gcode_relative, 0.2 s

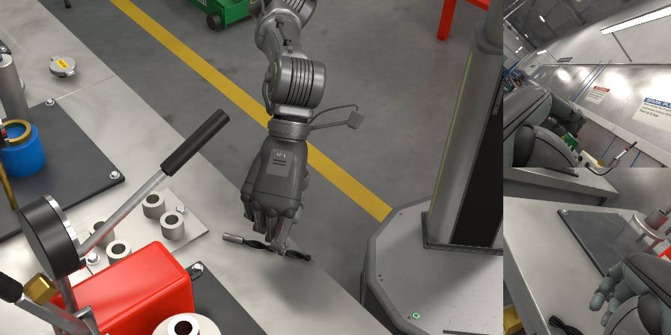R 524 -482 43, 1 5 -100, 98 -21 0, 23, tips 19 27 128, 20 85 130, 7 52 88, -11 48 78, -25 46 71. L 630 332 194, 83 -56 3, -49 -76 -43, 114, tips 18 13 147, 25 -124 148, 5 -124 149, -15 -125 145, -33 -123 122. Camera 1212 -440 855, -71 -10 -69, -13 99 -1

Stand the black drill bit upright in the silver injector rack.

T1 G91 G1 X-0.1 Y-0.6 Z-0.3
